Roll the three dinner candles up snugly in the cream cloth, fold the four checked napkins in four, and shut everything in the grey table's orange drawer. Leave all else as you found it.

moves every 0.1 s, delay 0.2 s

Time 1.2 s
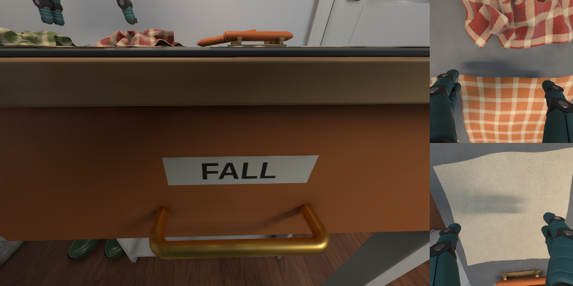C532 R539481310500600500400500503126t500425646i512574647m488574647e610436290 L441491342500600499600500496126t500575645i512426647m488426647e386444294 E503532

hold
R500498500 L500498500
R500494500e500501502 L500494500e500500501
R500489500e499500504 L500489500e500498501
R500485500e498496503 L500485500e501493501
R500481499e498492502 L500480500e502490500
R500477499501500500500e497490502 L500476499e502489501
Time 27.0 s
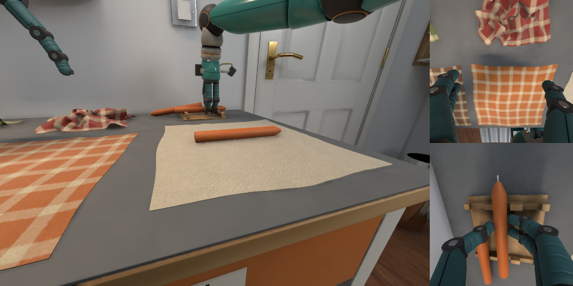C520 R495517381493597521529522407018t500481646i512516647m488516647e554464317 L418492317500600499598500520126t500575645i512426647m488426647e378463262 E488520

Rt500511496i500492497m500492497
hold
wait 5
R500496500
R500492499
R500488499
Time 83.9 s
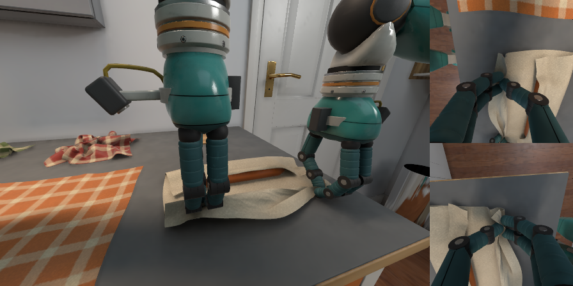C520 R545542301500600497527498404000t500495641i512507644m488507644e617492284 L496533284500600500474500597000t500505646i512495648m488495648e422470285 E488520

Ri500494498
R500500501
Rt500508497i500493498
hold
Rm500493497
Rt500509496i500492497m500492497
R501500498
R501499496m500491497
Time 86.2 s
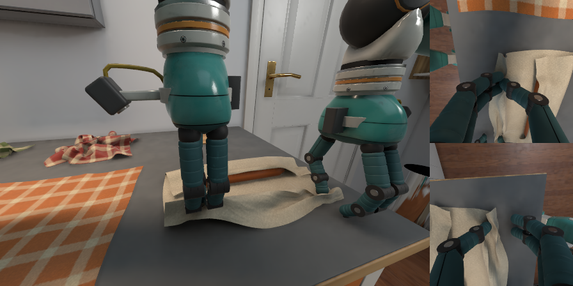C520 R546541294502600494526493404030t500476646i512523647m488523647e618491282 L496533284500600500474500597000t500505646i512495648m488495648e422470285 E488520

R500491498
R500491499
R500493500
hold
hold
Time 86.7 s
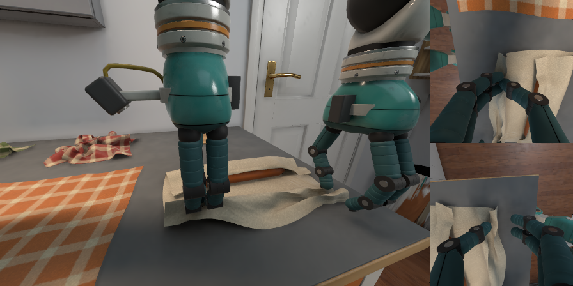C520 R546536295502600494527494404030t500476646i512523647m488523647e618488285 L496531286500600500473500596000t500505646i512495648m488495648e421468285 E488520

hold
hold
R499504499501500501500
R497507499502500501500
R496509499503500501500
R496509500503500501500
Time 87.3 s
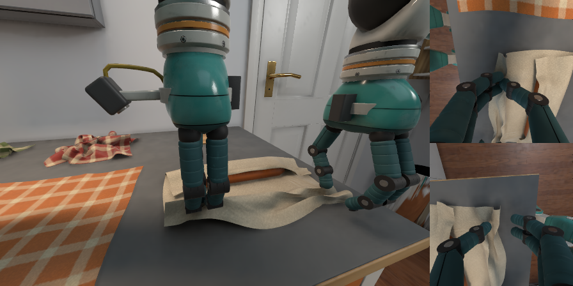C520 R546536295501600495527495404030t500476646i512523647m488523647e619488285 L496531286500600500473500596000t500505646i512495648m488495648e421468285 E488520

R498507500
R500505500
R500504500
R500503500
hold
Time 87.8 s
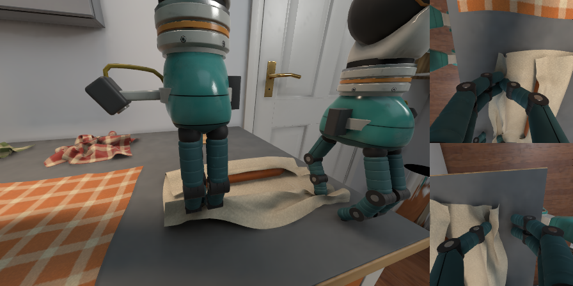C520 R545541293500600498526498404030t500476646i512523647m488523647e619492282 L496533284500600500474500597000t500505646i512495648m488495648e422470285 E488520

hold
Rt500502500i500498500m500498500
R500501501t500505499i500495499m500495499
Rt500502500i500498500m500498500
R500501501t500507498i500495498m500495498
R500501501t500500501i500499500m500499500
Rt500504499i500496499m500496499
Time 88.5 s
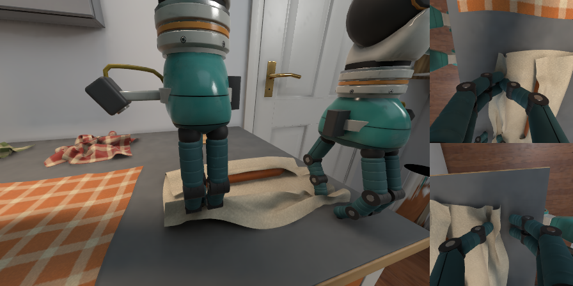C520 R544540295500600498527498404024t500479645i512520646m488520646e618490284 L496531286500600500473500596000t500505646i512495648m488495648e421468285 E488520

Rt500501501i500499501m500499501
R500501501t500502500m500499500
Rt500507498i500496499m500496499
R500501501t500503501i500496501m500496501
Rt500503501m500497501
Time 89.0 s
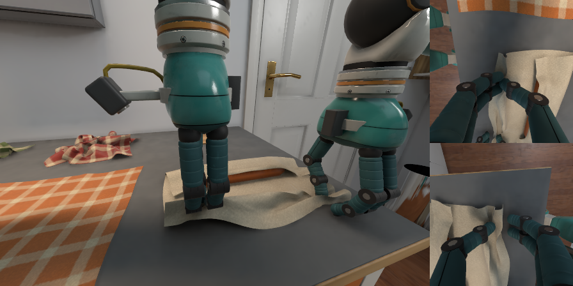C520 R545542294500600498526498404018t500482645i512517646m488517646e618492282 L496533284500600500474500597000t500505646i512495648m488495648e422470285 E488520

R499500502t500502502i500497501m500497501
Rt500503501i500495500m500495500
Rt500504501i500494500m500495500
R500501501t500505500i500494500m500495500
Rt500505500i500494500m500495500
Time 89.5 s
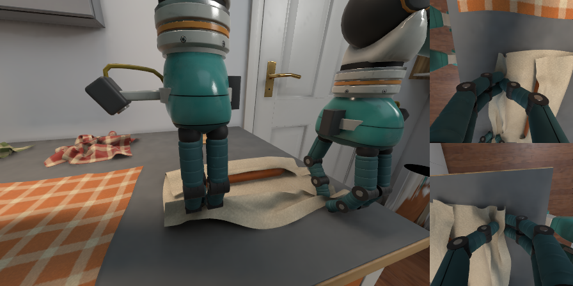C520 R544542295500600498526498404006t500488645i512511647m488511647e618492283 L496533284500600500474500597000t500505646i512495648m488495648e422470285 E488520

Rt500506500i500494500m500495500
Rt500506500i500494500m500494500
Rt500501499i500495499m500494499
R500502499t500507497i500493497m500495498
Rt500514494i500489495m500491496
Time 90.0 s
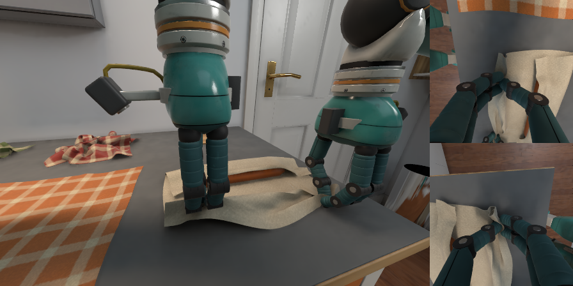C520 R544542295500600498526498404000t500492647i512505648m488505648e618492283 L496533284500600500474500597000t500505646i512495648m488495648e422470285 E488520

R501498501t500520490i500485492m500487493 L500499500
R502493502500500500500 L500498500
R503489503502500500500i500484492 L500497501
R503487504 L500497501
R502486505 L500497501
R501486505 L500495502
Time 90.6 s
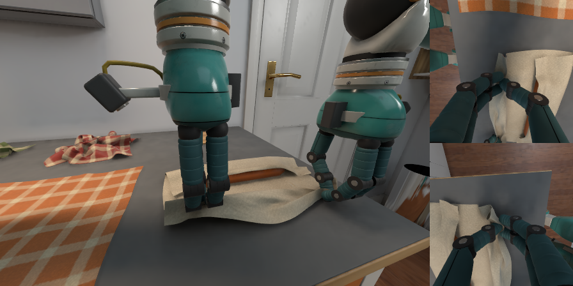C520 R545537298500600499527499404000t500493646i512504648m488503647e618489285 L496531286500600500473500596000t500505646i512495648m488495648e421468285 E488520

R500486507501500500500 L499493504
R499486509 L498490507
R497486511e496490507 L497489510
R496487512e496485508 L496489513
R496488513 L496489514
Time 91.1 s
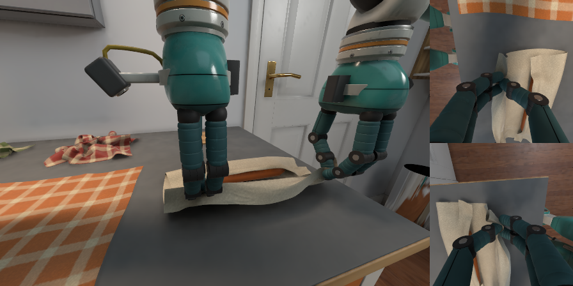C520 R546531300500600501526500404000t500493646i512504648m488503647e618486284 L496529286500600500474500597000t500505646i512495648m488495648e421468285 E488520

R496490513 L497490513
R496492513499500500500e495492507 L497492513
R497492514e496487506 L496493514499500500500
R497492515499501500500e495491506 L495493515
R496493514498500500500e493496507 L495494515499500500500
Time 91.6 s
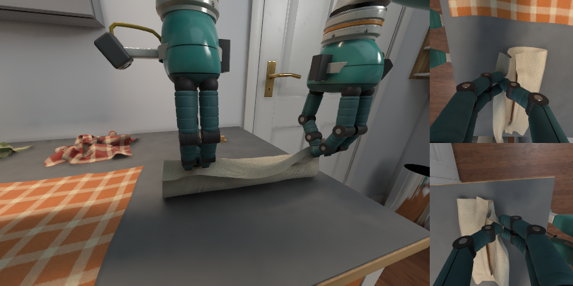C520 R543525307500600500527500404000t500493646i512504648m488503647e615481289 L494524293500600500474500597000t500505646i512495648m488495648e420465284 E488520

R495496514498500500500e492495508 L496496514498500499500
R496497515e493491507 L496497515
R496499515499500500500e494495506 L496499515499500500500
R496501515498500500500 L496501516499500500500
R496503515498500499500 L496503516498500499500
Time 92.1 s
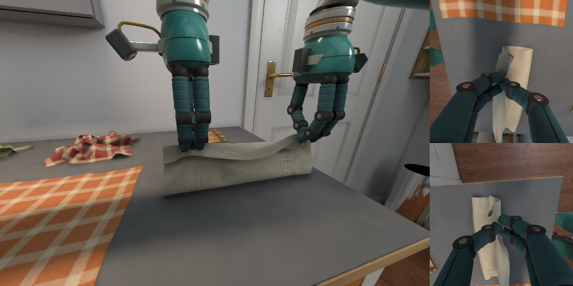C520 R541522315501600497526497404000t500493646i512504648m488503647e612476293 L492521302501600497474503596000t500505646i512495648m488495648e419464284 E488520

R496505516498500499500 L495505516498500499500
R496505516498500500500 L495506516498500500500
R496506515498500500500 L495507516498500500500
R496506513498500499500e489501507 L496506515498500499500
R497506512498500499500e491497506 L497506513498500499500
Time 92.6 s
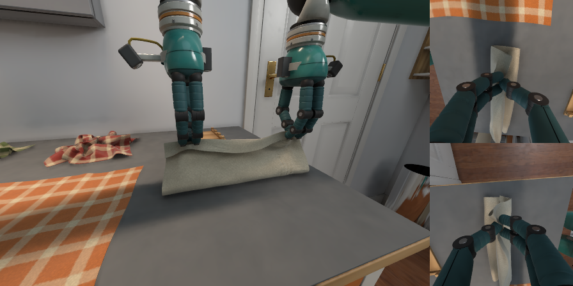C520 R538522325501600493527493404000t500493646i512504648m488503647e606476299 L489521312502600493473507596000t500505646i512495648m488495648e419464285 E488520

R497507512498500500500e492497505 L497507512498500499500
R497508511498500499500e492499505 L497509511497500500500
R497509511498500499500e490501506 L497510511497500500500
R497510510498500500500 L497511510498500499500
R498510509498500500500 L497510509498500499500
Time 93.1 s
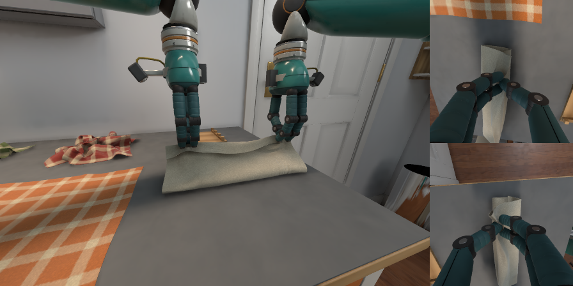C520 R537526334503599489526488404000t500493646i512504648m488503647e601476304 L488524322503599489474512596000t500505646i512495648m488495648e422466289 E488520

R498509508498500499500 L497509508498500499500
R498508507498500499500 L498509507
R499505505 L499507505499500500500
R499503502499500500500 L499503503
R500501501 L500501501
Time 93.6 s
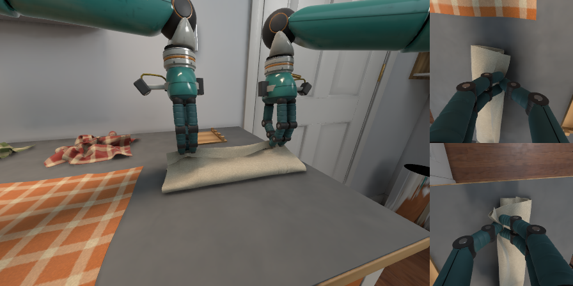C520 R536533334504599484526484405000t500493646i512504648m488503647e597480302 L486532322505599485474516595000t500505646i512495648m488495648e424472285 E488520

hold
hold
R500500502 L499501502499500500500
R499501504 L498501504
R498502505499500500500 L498502505499500500500
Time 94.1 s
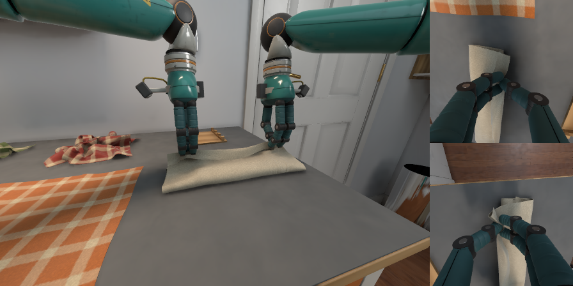C520 R535532337504599483527483405000t500493646i512504648m488503647e595479304 L486531324504599484474517595000t500505646i512495648m488495648e425471286 E488520

R498502506498500499500 L499502506499500499500
R498503507 L499503507498500499500
R498503507499500500500 L498503507
R499503507498500500500 L498503507499500500500
R498502507 L498503507499500500500
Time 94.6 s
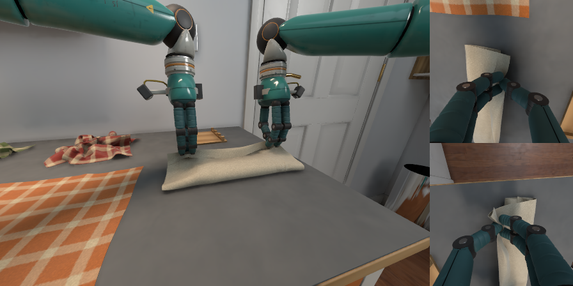C520 R535535338505598482526481405000t500493646i512504648m488503647e593481304 L485534326505598481474519595000t500505646i512495648m488495648e427473286 E488520

R498503507499500500500 L498503507498500500500
R498503507499500499500 L498503506
R498503506499500499500 L499504506499500499500
R498503505499500500500 L498504506499500499500
R499504505499500500500 L498505505
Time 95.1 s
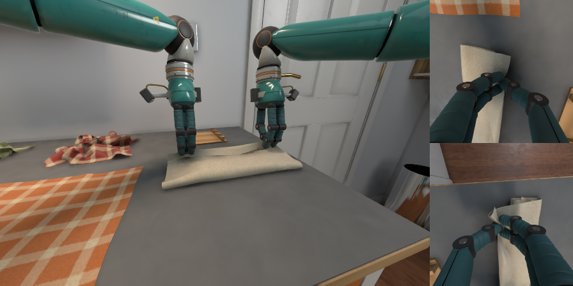C520 R533535343506598479526478406000t500493646i512504648m488503647e588480307 L484534331506598479474522594000t500505646i512495648m488495648e430472287 E488520

R499505506499500500500 L499505505499500500500
R499505505499500500500 L499505505
R499504504499500499500 L499504505499500500500
R499503504499500499500 L499503504499500500500
R499503503499500500500 L499503503499500500500
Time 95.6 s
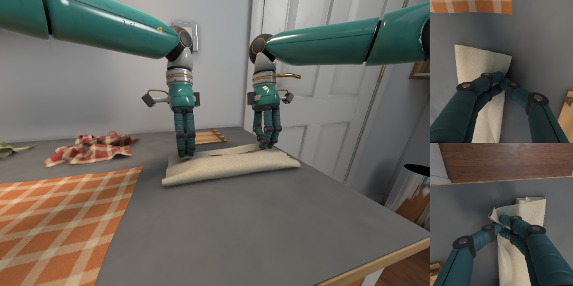C520 R533538344506597477526476406000t500493646i512504648m488503647e585483306 L484538332506597477475524594000t500505646i512495648m488495648e434476287 E488520

hold
hold
hold
R499500502 L499500502
R499500504501500500500 L499500504501500500500
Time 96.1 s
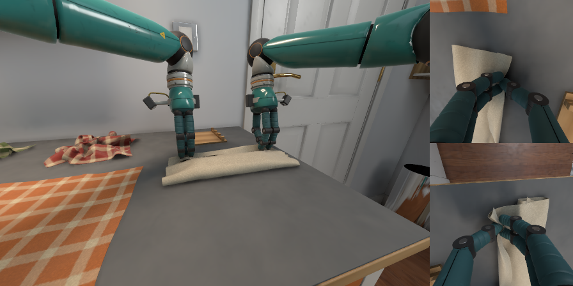C520 R532538347507597475526474407000t500493646i512504648m488503647e583482309 L482538335507597475474525593000t500505646i512495648m488495648e436474288 E488520

R498500506502500500500 L499501505502500500500
R498501506503500501500 L498501506503500501500
R498501506503500501500 L498501506503500501500
R498501507503500501500 L498500507503500501500
R498501508503500501500 L498501507
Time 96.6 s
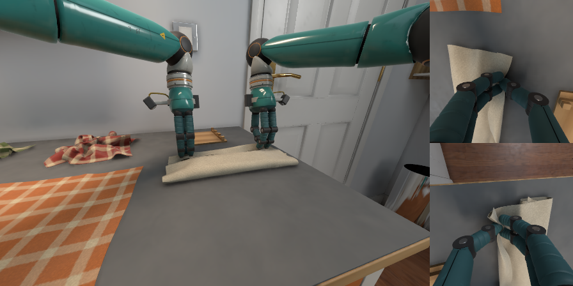C520 R531538349506597478526477406000t500493646i512504648m488503647e582482309 L482538337506597478474523594000t500505646i512495648m488495648e436474288 E488520

R498501507503500501500 L498502507503500501500
R498501507503500501500 L498502507503500501500
R498501507 L498501507503500501500
R499501506502500500500 L499501506
R499501506503500500500 L499501506502500500500
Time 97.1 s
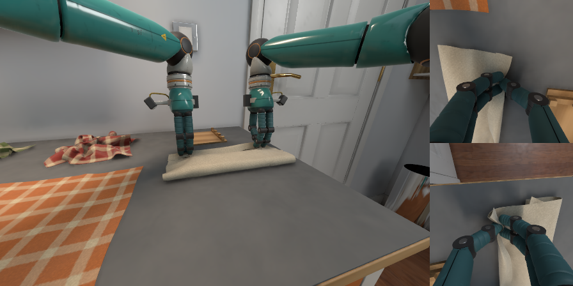C520 R530539353504599483527483405000t500493646i512504648m488503647e581482309 L481539341504598483474517595000t500505646i512495648m488495648e437474288 E488520

R499500505 L499501505502500500500
R499500503501500501500t500518491i500485493 L499500503i500514493
R499500502t500511494i500492495m500494496 L499500502501500500500t500490494i500508495m500509495
Rt500497498i500505498m500506499 Lt500504498i500495498m500496498
Rt500488499i500514499m500514500 Lt500514500i500487499m500487499
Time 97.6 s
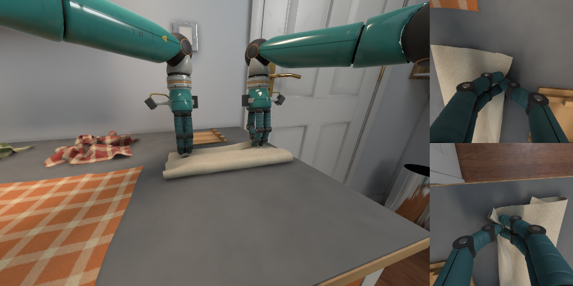C520 R530541355503599486526486405000t500493646i512504648m488503647e581483308 L481541342504599486474514596000t500505646i512495648m488495648e439475287 E488520

R500500500t500486501i500515500m500516501 L500500500t500515501i500485500m500485500
Rt500489501m500512501 Lt500512501
Ri500505500m500505500 Lt500505500i500495500m500495500
Rt500499500 Lt500501500
hold
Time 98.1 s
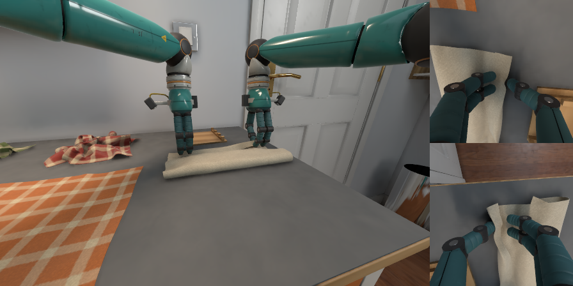C520 R529539357503599487527486405020t500481646i512518647m488518647e580482310 L480539344504599487474514595020t500519646i512482647m488482647e438474288 E488520

R500500501
L500499501
R499499502 L499499502
R499498502 L499498502
R499497503 L499497503
R499496504 L499496504
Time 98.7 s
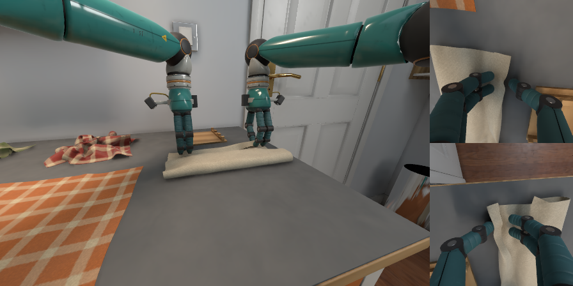C520 R530540356503599487526486404022t500480646i512519646m488519646e580483308 L480540343504599487474514596022t500520646i512481646m488481646e439475287 E488520

R499495505 L499495505
R499493504t500496500i500504500m500504500 L499493504t500504500i500496500m500496500
R499491501501500500500 L500491502501500501500
R500489499503500500500 L501490499502500501500
R502487497504500501500 L501487496504500501500
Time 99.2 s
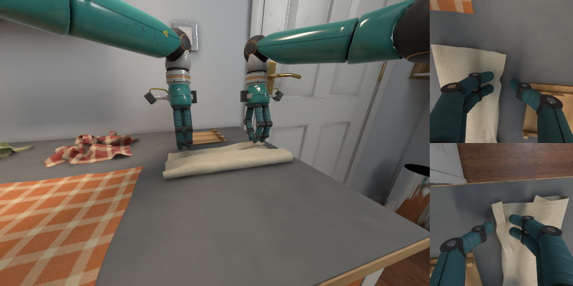C520 R529536359503599487527486405026t500478646i512521646m488521646e577480311 L479536346504599487474514595026t500522646i512479646m488480646e441472288 E488520

R501486495505500502500 L500485495505500501500
R501486495506501502500 L501485495506500502500
R502486495506500501500 L502486495506500502500
R502488496505500501500 L501488496505500501500
R501491497503500501500e509493498 L500491497503499500500
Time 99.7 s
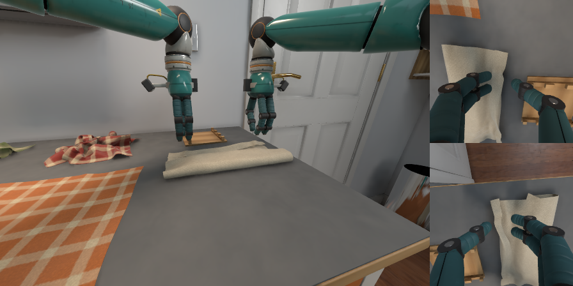C520 R529529358501600495527495404030t500476646i512523646m488523646e584478309 L480529345501600495473505596030t500524646i512477646m488477646e434468288 E488520

R500495498 L500495498502500500500
hold
R500500500500500500500
hold
R499500499t500496500i500504500m500504500 Lt500504500i500496500m500496500
R495500494t500487500i500512500m500513500 L496500496t500512500i500488500m500487500
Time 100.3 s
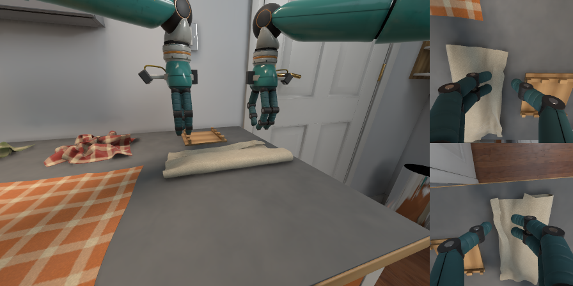C520 R530527355500600500526500403030t500476646i512523646m488523646e588476306 L481527342500600501474499597030t500524646i512477646m488477646e430466287 E488520

R491501488t500480500i500520500m500520500 L492499491t500514500i500486500m500485500
R488502484t500481500i500520500m500520500 L488499487m500489500
R486502481 L486499484
R484502479 L484498482
R483501478 L483498481
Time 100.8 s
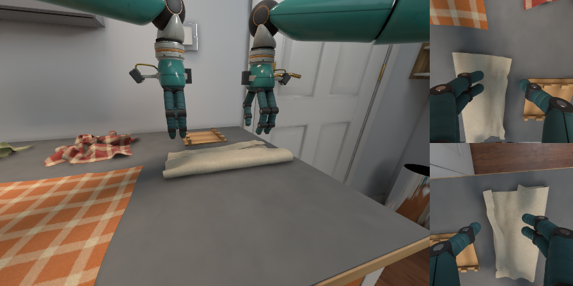C520 R526527349500600500526500403070t500456646i512543647m488543647e588477306 L477526338500600501474499597057t500538646i512464647m488463647e425466286 E488520

R483501478t500499500 L483498480
R484502479 L482498480
R486503482 L481498480
R488503485 L482498480
R490503487 L483498480
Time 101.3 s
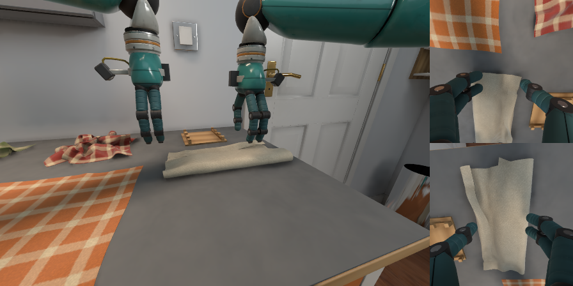C520 R518528338500600500526500403077t500453646i512547647m488547647e586479307 L467525327500600501474499597059t500539646i512463646m488462647e410465281 E488520

R492503489 L484498481
R492504491 L486498484
R492505491 L487498486
R493506492 L490499488
R495506494 L492499491
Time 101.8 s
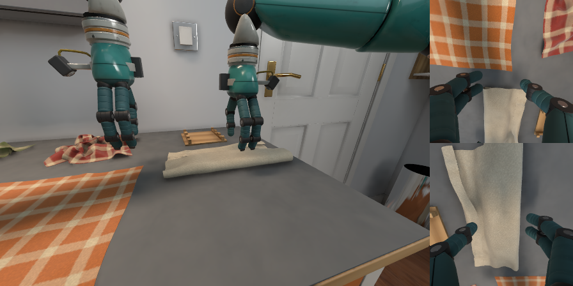C520 R512530331500600500526500403077t500452646i512547647m488547647e584481307 L459524317500600501474499597059t500539646i512463646m488462647e398464274 E488520

R496506496 L496500496
R497506497 L499500499
R499507498
R500508499
R500508500
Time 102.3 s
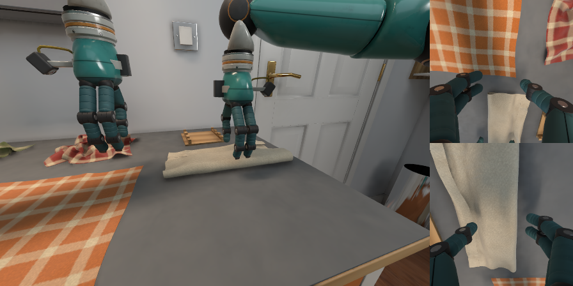C520 R510533328500600500526500403077t500452646i512547647m488547647e582483307 L456524314500600500474500597059t500539646i512463646m488462647e394464271 E488520

R500509501
R500510501
R500509500
R500508500
R500508500
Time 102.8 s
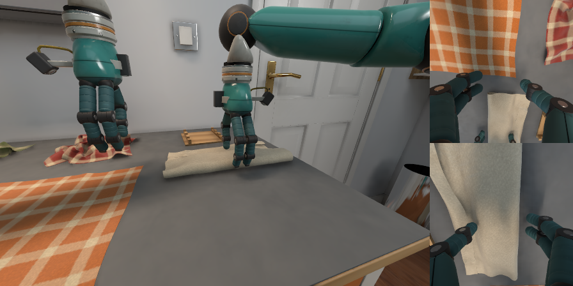C520 R510538328500600500526500403077t500452646i512547647m488547647e583486307 L456524314500600500474500597059t500539646i512463646m488462647e394464271 E488520

R500507500
R500505500
hold
hold
hold
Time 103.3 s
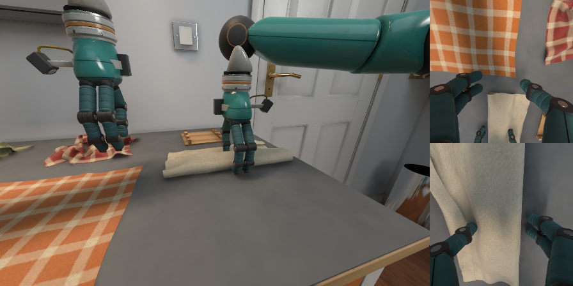C520 R510541328500600500526500403077t500452646i512547647m488547647e583488306 L456524314500600500474500597059t500539646i512463646m488462647e394464271 E488520

Rt500508500i500492500m500492500
Rt500512500i500488500m500488500
Ri500488500m500488500
Rt500511500i500488500m500488500
Rt500500499i500488500m500488500
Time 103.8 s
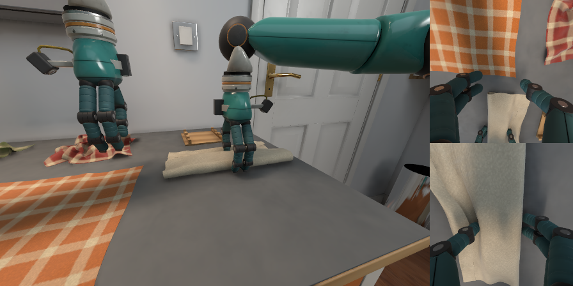C520 R510541328500600500526500403066t500458646i512541647m488541647e583488306 L456524314500600500474500597059t500539646i512463646m488462647e394464271 E488520

R500501501i500496500m500499500
R500501501t500508499i500496499m500496499
Rt500517498i500492498m500492498
Rt500521497i500487497m500487497
hold
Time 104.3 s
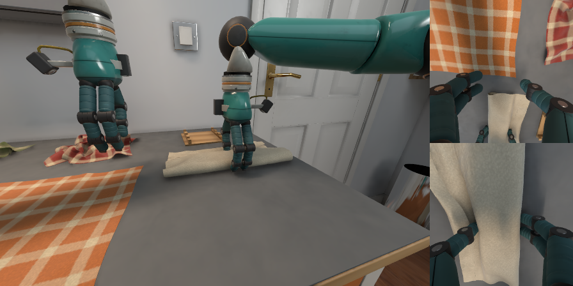C520 R510541329500600500526500403062t500457645i512536647m488536647e583488307 L456524314500600500474500597059t500539646i512463646m488462647e394464271 E488520

hold
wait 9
R500499500
R500497500
R500496500
R500495500
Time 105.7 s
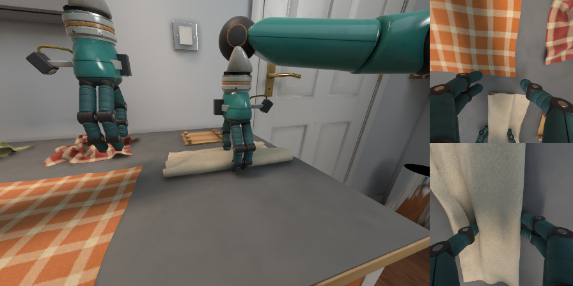C520 R510541328500600500526500403061t500458645i512536647m488536647e583488306 L456524314500600500474500597059t500539646i512463646m488462647e394464271 E488520

R500495500
R500496500t500519497
R500496500500500500500t500519497i500487498m500487498
R500497500m500486498
R500497500t500518497i500487498
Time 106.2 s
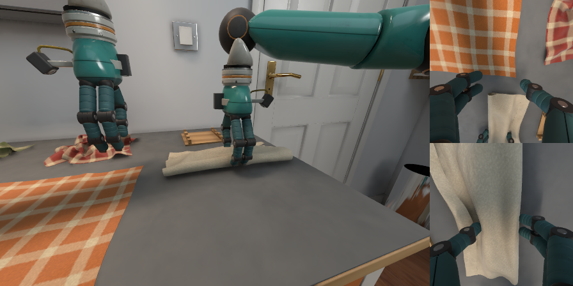C520 R510538329500600500526500403057t500461645i512535646m488535646e583486307 L456524314500600500474500597059t500539646i512463646m488462647e395464271 E488520

R500498500
Ri500490499m500490499
Rt500508499i500490499m500490499
R500500500t500508499i500491499m500491499
Rt500508499i500491499m500491499
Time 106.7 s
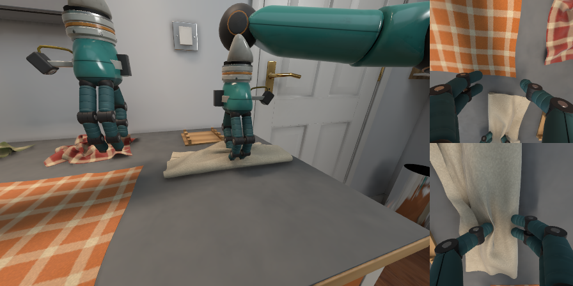C520 R510537329500600500526500403026t500479642i512522645m488522645e583486307 L456524314500600500474500597059t500539646i512463646m488462647e394464271 E488520

Rt500509498i500492498m500492498 Li500499500
R500500501t500505499i500495499m500495499 Lt500508500i500491500m500492500
R500499503t500500501i500498501m500498501
R499498503t500497502i500501502m500501502 Lm500493500
R499499502t500495503i500504502m500504502
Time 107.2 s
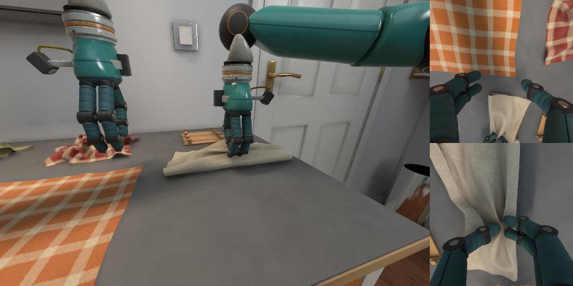C520 R510537329500600500526500403004t500489641i512511643m488511643e583486307 L456524314500600500474500597067t500543646i512458647m488459647e394464271 E488520

R499500502t500486503i500513502m500513502 Li500499500
Rt500489503i500511502m500511502
R500501501t500490501i500511501m500511501
Rt500495501i500506501
R500502500t500492500i500511500m500511500
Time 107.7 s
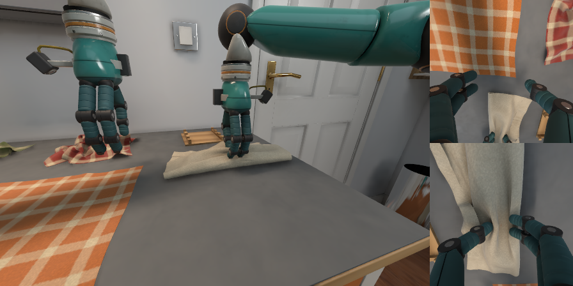C520 R510537330500600500526500403027t500477645i512521646m488521646e582485307 L456524314500600500474500597075t500546646i512454646m488454647e394464271 E488520

R500503500t500497500i500507500m500507500
R501504500t500493500i500512500m500512500
R501504500t500498500i500506500m500506500
R500505501t500493500i500511500m500511500
R500504501t500497500i500501500m500502500
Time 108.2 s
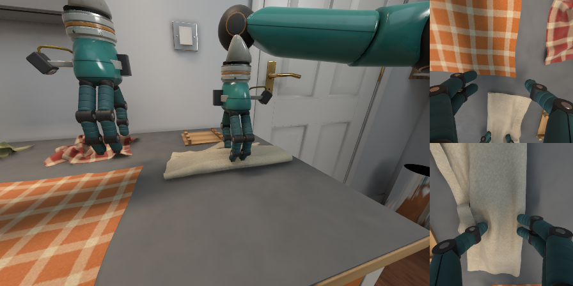C520 R510537330500600500526500403049t500468645i512534646m488534646e582485307 L456524314500600500474500597075t500546646i512454646m488454647e394464271 E488520

R500504500t500492500i500503500m500503500
R500504500t500495500i500499500m500498500
R500504500t500493500i500503500m500503500
R500503500t500498500i500501500m500500501
R500502500t500494500i500506500m500505500
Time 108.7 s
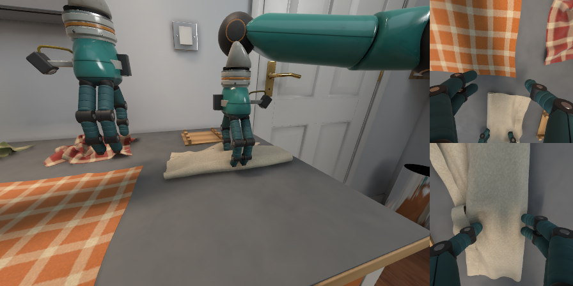C520 R510539330500600500526500403061t500460645i512539646m488539646e582487307 L456524314500600500474500597075t500546646i512454646m488454647e394464271 E488520

Rt500499500i500501500m500501500
R500501500t500495500i500505500m500505500 L501501500
Rm500504500 L502501501
R500497500 L505502501
R500492500 L508503502
